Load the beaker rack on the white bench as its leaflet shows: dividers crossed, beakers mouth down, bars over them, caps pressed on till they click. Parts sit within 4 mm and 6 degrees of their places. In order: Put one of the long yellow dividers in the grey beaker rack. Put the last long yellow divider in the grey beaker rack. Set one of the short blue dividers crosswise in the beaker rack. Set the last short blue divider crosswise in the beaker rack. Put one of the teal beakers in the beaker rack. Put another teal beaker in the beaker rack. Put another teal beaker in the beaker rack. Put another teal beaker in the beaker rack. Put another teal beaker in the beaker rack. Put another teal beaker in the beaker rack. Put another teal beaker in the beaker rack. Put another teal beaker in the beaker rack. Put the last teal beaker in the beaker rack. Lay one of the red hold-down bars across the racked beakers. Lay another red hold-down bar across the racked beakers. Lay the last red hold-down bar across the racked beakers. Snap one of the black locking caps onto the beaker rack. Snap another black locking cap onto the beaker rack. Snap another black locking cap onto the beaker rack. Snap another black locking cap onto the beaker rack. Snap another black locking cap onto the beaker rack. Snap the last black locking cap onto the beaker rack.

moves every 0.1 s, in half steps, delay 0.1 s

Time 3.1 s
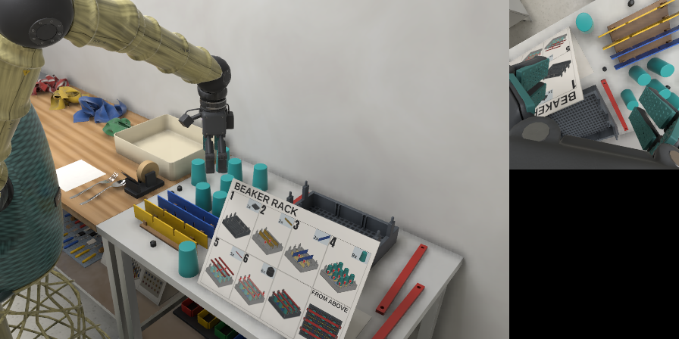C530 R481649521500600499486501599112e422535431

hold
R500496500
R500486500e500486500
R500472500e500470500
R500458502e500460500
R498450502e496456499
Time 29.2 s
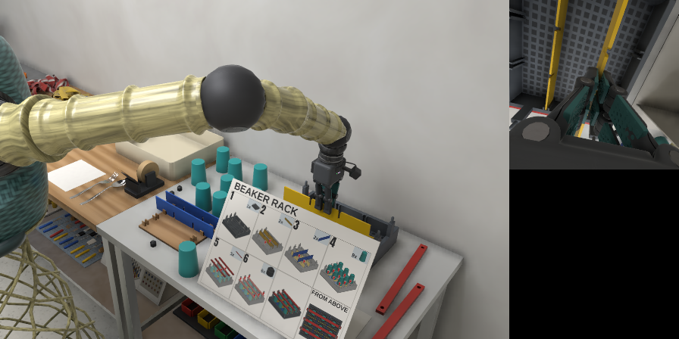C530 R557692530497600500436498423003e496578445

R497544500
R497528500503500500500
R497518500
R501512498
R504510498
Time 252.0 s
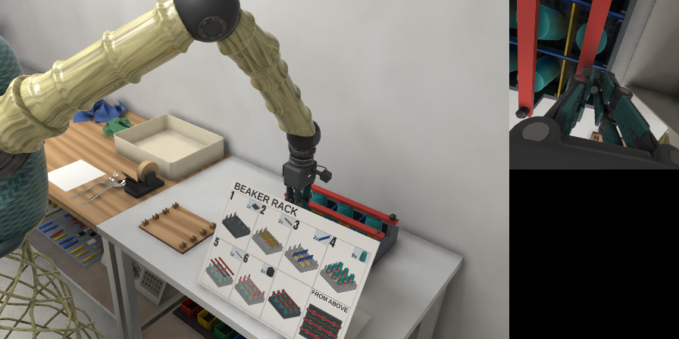C530 R543688525500600500436499423013e484544465

R603482478
R605484476
R605488476
R605492479
R605498476
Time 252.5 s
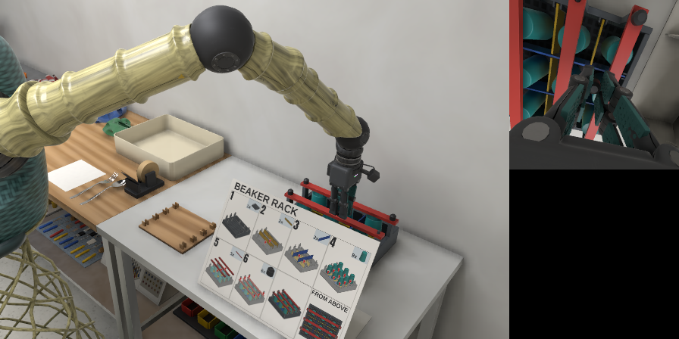C530 R572684519499600499436499423013e491557463

R599504480
R582512484
R561516487
R535518493
R514516499
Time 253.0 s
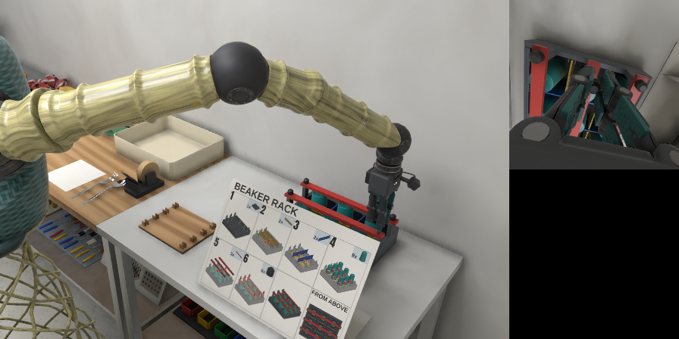C530 R592688514499600499436499423013e497572467

R503508503
hold
R499498502
hold
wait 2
R497498503
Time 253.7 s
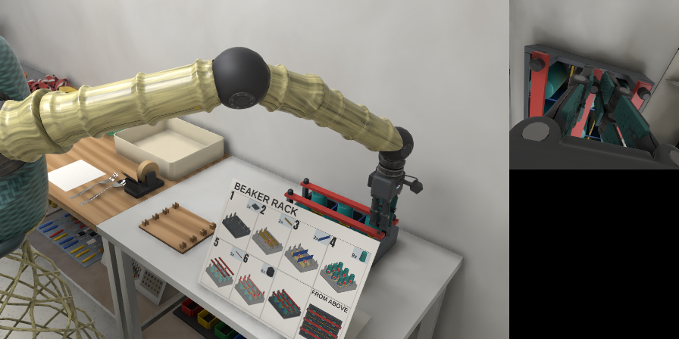C530 R593689514500600499436500423013e497573468

hold
hold
hold
R499508502
R499516502
R499520502
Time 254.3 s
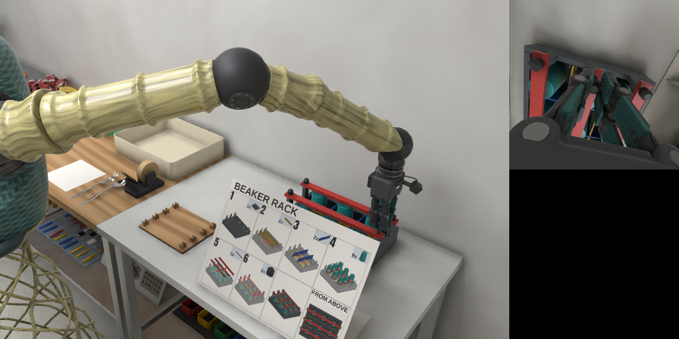C530 R593691515500600499436500423013e498575468

R499516502
R497516500
R497516500
R497516500
R499514502
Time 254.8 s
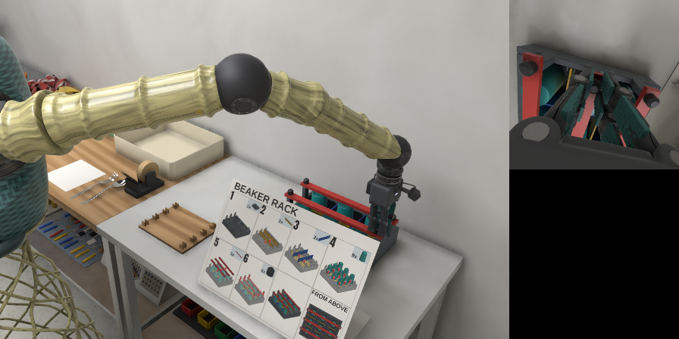C530 R593695515500600499436500423013e498577469

R499514502
hold
hold
R497504500
R497494500
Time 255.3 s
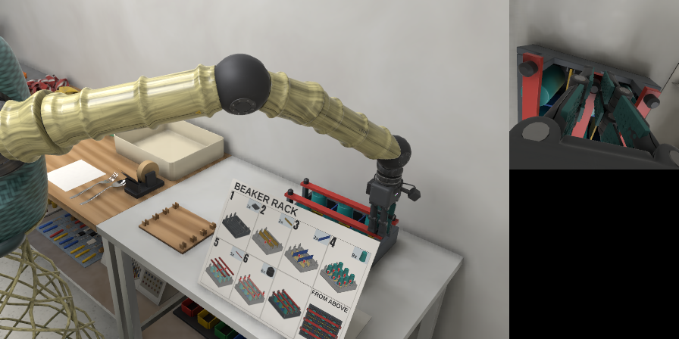C530 R593695515501600499436500423013e498577469

hold
hold
R497492503
hold
R499492502500500500521
hold
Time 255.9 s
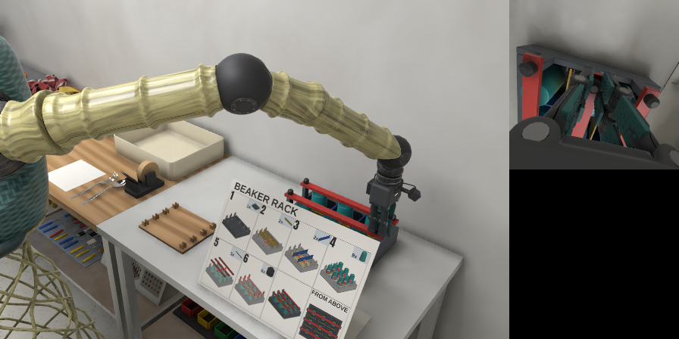C530 R593695515500600499436499423014e498577469

hold
R497500500
hold
hold
hold
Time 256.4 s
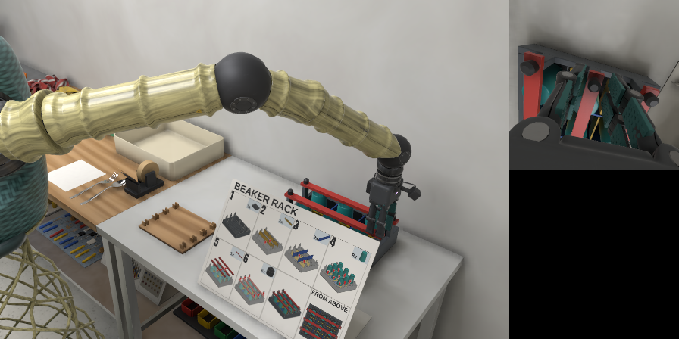C530 R593694515500600499436500423034e498576469

hold
R499480502
R500460500500500500540e495482488
R504436498500500500540
R510420495500500500540
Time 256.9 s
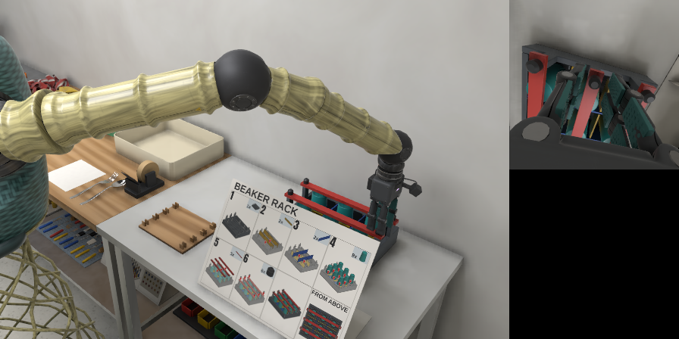C530 R593689514500600499436500423044e497573467

R522410490500500500540
R533410486500500500535
R545414481
R552418476
R555428473
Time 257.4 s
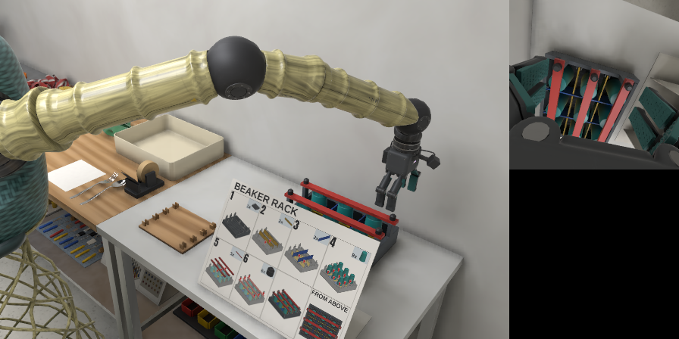C530 R602665511500600500436500423111e496569467

R555436476
R548448478497500500500
R538462483
R526478488
R514488493
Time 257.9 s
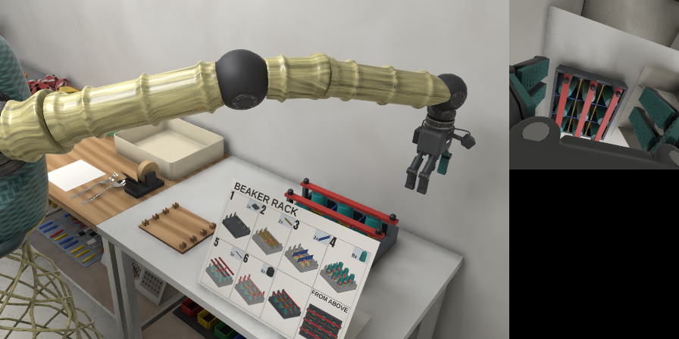C530 R615650505500600499436499423111e499579476

R505494497
R502496501
hold
hold
hold
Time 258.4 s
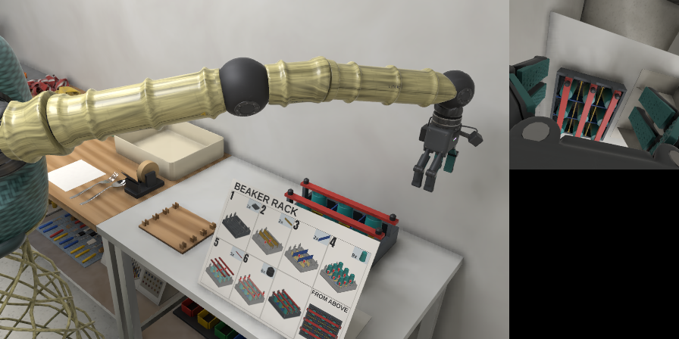C530 R616649504500600499436499423111e499581477

hold
hold
hold
hold
hold
